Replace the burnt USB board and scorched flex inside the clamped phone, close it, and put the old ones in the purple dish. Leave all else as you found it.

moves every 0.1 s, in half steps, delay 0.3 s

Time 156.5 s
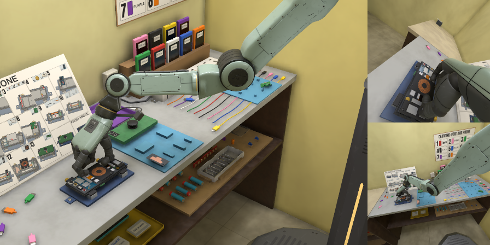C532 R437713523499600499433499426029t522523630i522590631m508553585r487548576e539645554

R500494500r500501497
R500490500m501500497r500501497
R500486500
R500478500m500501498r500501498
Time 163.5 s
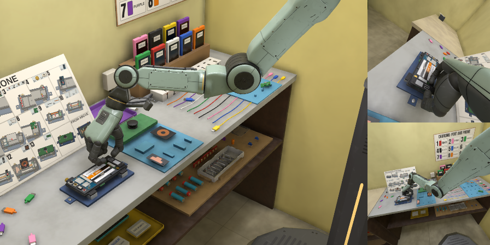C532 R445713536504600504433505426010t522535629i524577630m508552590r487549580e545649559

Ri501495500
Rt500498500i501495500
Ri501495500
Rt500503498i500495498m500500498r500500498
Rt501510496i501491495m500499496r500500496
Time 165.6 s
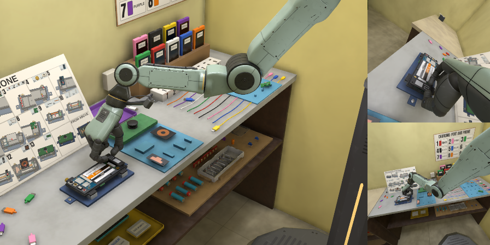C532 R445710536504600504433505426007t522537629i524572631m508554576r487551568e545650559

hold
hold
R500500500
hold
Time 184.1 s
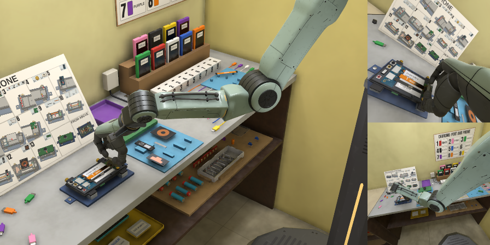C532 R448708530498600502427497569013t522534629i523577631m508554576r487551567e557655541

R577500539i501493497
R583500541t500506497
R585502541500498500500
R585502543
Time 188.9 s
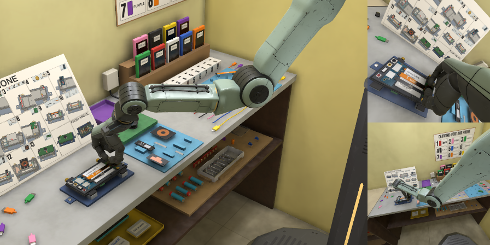C532 R447710531509599492426512566002t522541629i524572630m508552590r487549580e550651542

R500506500
R500510498
R502510498500498502500
R502510500
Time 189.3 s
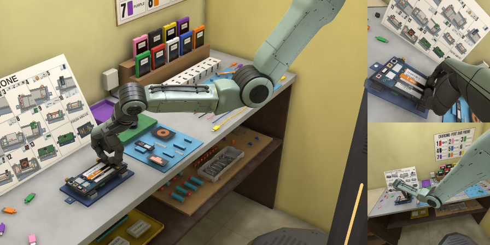C532 R447711531509599492426512566003t522541629i524572630m508552590r487549580e550651542

R500510502500500500500
R498508500
R500504500
hold
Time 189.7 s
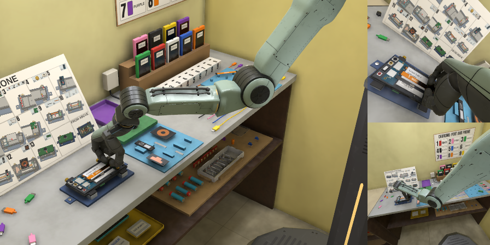C532 R447713531508599492425511566003t522541629i524572630m508552590r487549580e551652542

hold
Rt500502500i499499500
Rt500505500i500495500
R500504500
Ri500495500
Rt500501499i500499499r500500499
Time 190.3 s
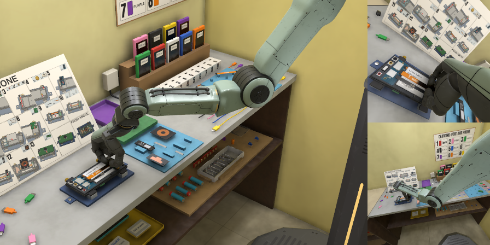C532 R447713530508599492425511566000t522542628i524571630m508552590r487549580e551652542

Rt501504497i501495497m500500497r500500497
Rt502508495i502492495m500499496r500500496
Rt502509496
Ri501491496m500500496r500500497
Ri501491496m500500496r500500497
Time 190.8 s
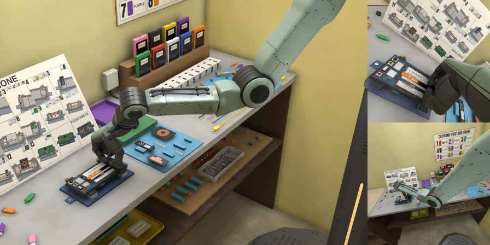C532 R447713530508599492425511566000t522543628i524569630m508552588r487549578e551652542

Rt501510496m500500496r500500497
Rm500500496r500500497
Rm500500496r500501497
R502502500
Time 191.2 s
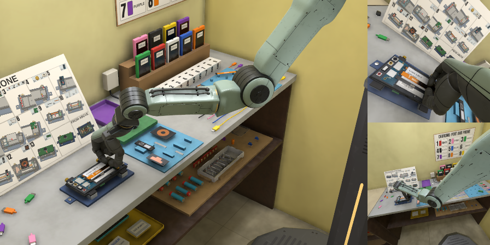C532 R447713531508599492425511566000t522543628i524569631m508552583r487549574e551652542

R502498500m500501497r500501497
R500494500
R500490502i502491495r500501497
R500484502m500501499
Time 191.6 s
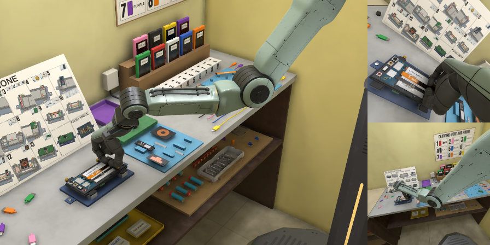C532 R447713530508599492425511566000t522543629i524569631m508552578r487550571e551652542

R502484500
R500482500
R500484500
R500490500
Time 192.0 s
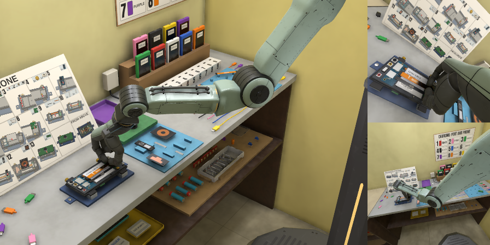C532 R447711531508599492425511566000t522543629i525569631m508553577r487551568e551652542

hold
hold
R518498496
R538498491500502502500t501508496i501492495r500501500
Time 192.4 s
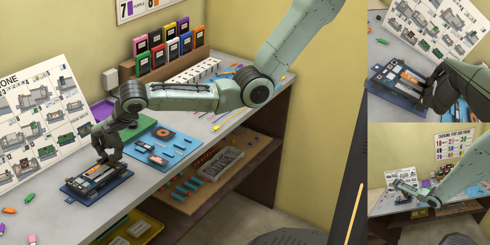C532 R447708531508599492425511566000t522543629i525569631m508554576r487551567e551652542

R560500485t501507496
R578502481502502502500i501493496
R590510481502502502500t501506497
R590522481i501494497
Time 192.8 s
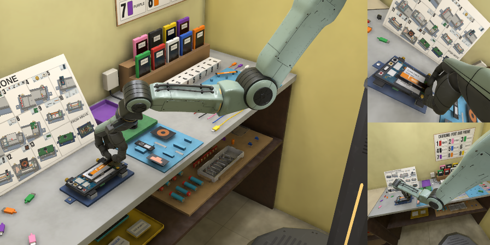C532 R453708529507599492426510566000t522543629i524569631m508554576r487551567e558656543

R564542485500502500500
R534558492500504500500
R516554496500502500500
R504536500t501505498i501496498
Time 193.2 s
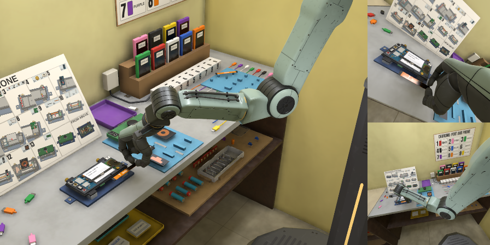C532 R471711525505600493427508567000t522543629i524569631m508554576r487552567e574663545

R500518502t500502499i500499499
Rt500499500i500501500
R502502500
Rt500498500i500502500
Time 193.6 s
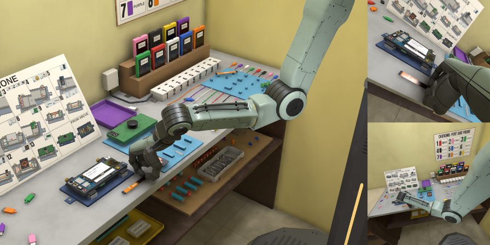C532 R474721524504600493427508568000t522543629i524569630m508554576r487552567e576664545

hold
Rt500497500i499504501
Ri499504501
Ri499504501
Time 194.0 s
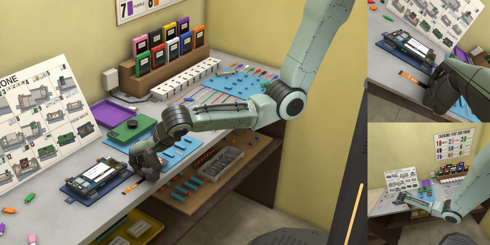C532 R474721524504600493427508568001t522541629i525570630m508554576r487552567e576664545

Ri499504501
hold
R500498500
R500494500i499502502
R498484500
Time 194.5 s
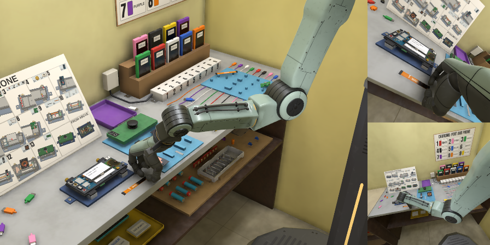C532 R474721524504600493427508568005t522539629i524573630m508554576r487552567e576664545

R498476500i500499500m500499506r500498505
R500482500i500498499m500498509r500499506
Rm500498509r500499506
Rt500501500m500500507r500499506
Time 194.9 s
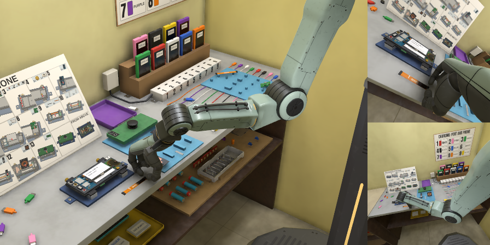C532 R474718524504600493427508568007t522539629i523576632m508554576r487552568e576664545

Rr500499505
R500498500i500498500m500501503r500498505
R500486500502500502500t500500499i500499499r500499503
R496470500504500504500t501506497i501494497m499500500r500499500
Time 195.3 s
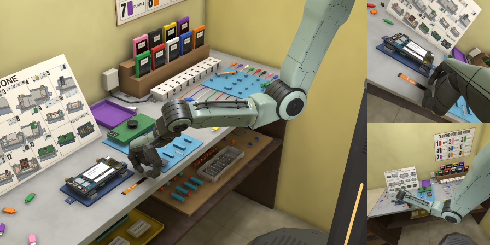C532 R474717524504600493427508568005t522539629i524574631m508552587r487550576e576664545

R480460502506498504500t500501500i500498500m500500501r500500501
R462460505506498504500t500501500i500499500r500501500
R438472509506498506500t501507497i501493497m500500498r500501498
R422488513508498506500t500500501i500500501m500501500r499500500
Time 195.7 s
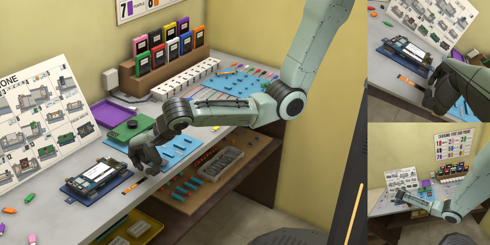C532 R473712525502600495427505568000t522542627i524570629m508552589r487548579e574663544

R424498513508498506500t500502500i500498500r500499500
R436504511506498506500t499497502i499504502m500500502r500499502
R456510507504498506500
R474514504
